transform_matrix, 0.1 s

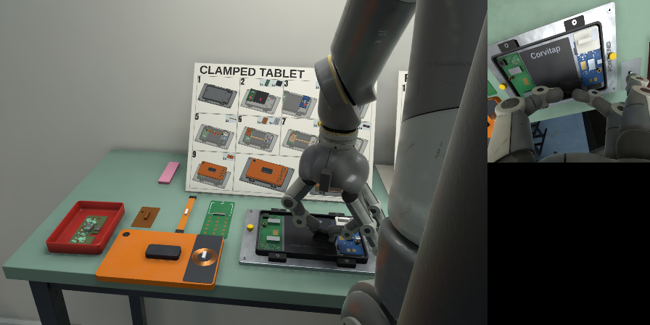R 397 -133 47, 0 0 -100, -72 -70 0, 14, tips 0 -22 158, 30 108 170, 0 16 160, -30 110 169. Base. Camera -76 219 476, 82 -33 -46, -37 -93 2
matrix: 0.699 -0.715 0.002 0.397 -0.715 -0.699 -0.003 -0.133 0.003 0.001 -1.000 0.047; gripper: 0.014; thumb: 0.000 -0.022 0.158; index: 0.030 0.108 0.170; middle: 0.000 0.016 0.160; ring: -0.030 0.110 0.169
base: 0.000 0.000 0.000

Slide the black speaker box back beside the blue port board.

matrix: 0.786 -0.618 0.002 0.384 -0.618 -0.786 -0.003 -0.148 0.003 0.001 -1.000 0.054; gripper: 0.000; thumb: 0.000 -0.016 0.155; index: 0.030 0.104 0.172; middle: 0.000 0.008 0.157; ring: -0.030 0.106 0.171
